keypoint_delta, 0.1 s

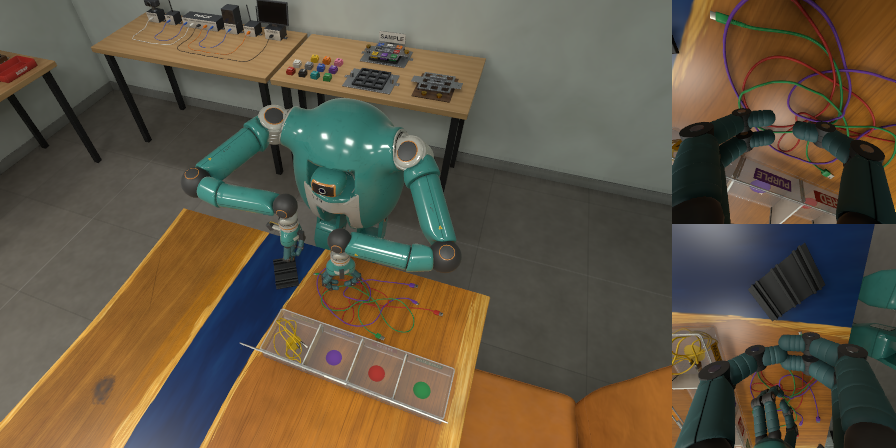R -183 1117 853, 0 100 0, 36 0 93, 0, tips 0 -5 129, 12 3 130, -12 4 130. L -31 1189 775, -1 100 -1, 100 1 9, 17, tips 0 17 129, 12 -16 131, -12 -16 131. Base. Camera 2017, -3 75 66, 100 4 0

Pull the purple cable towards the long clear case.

Rt500501499i500500500m500500499 L501505501t500500500i500500500m500500500 B500500500
